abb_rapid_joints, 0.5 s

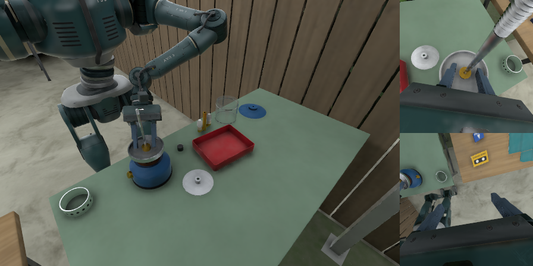R joints 153 -12 118 104 30 75 113, 323 -446 453, 0 0 -100, 0 -100 0, 110. L joints 85 23 -118 122 23 -60 91, 407 -18 145, 55 -38 -74, -57 -82 0, 45. Torso joints 438. Base. Camera 857 -179 570, -58 50 -65, 65 76 0
T_ROB_R: MoveAbsJ [153.4,-12.3,118.4,104.3,30.1,74.9,113.5], vmax, fine, tool0;
T_ROB_R: g_MoveTo 110.0;
T_ROB_L: MoveAbsJ [85.4,22.8,-117.8,121.8,23.3,-60.1,90.9], vmax, fine, tool0;
T_ROB_L: g_MoveTo 45.3;
Set_torso [437.7];
Set_base [0.0,0.0,0.0];

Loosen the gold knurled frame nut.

T_ROB_R: MoveAbsJ [153.4,-12.2,118.4,104.2,30.1,74.9,113.5], vmax, fine, tool0;
T_ROB_L: MoveAbsJ [84.4,22.6,-118.0,121.1,22.3,-60.1,91.0], vmax, fine, tool0;
T_ROB_L: g_MoveTo 1.2;
